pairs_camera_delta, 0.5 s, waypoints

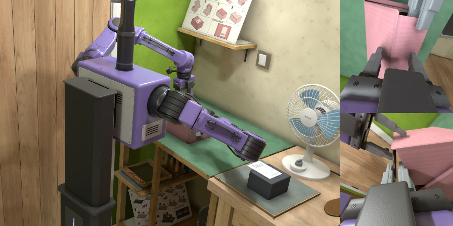R 97 -8 1875, -64 -35 68, 52 46 72, 13. L 70 -61 1930, 4 87 49, -77 34 -55, 58. Base. Camera 864, 10 -92 -38

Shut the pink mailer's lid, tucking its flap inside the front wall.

R: position x=+69 y=+20 z=-21 rotation rx=-10.1 ry=+0.8 rz=+1.7 grip=-1 | L: position x=+0 y=+0 z=+0 rotation rx=-0.1 ry=+0.0 rz=+0.1 grip=-1 | base forward=+0 left=+0 turn_left=+0.0
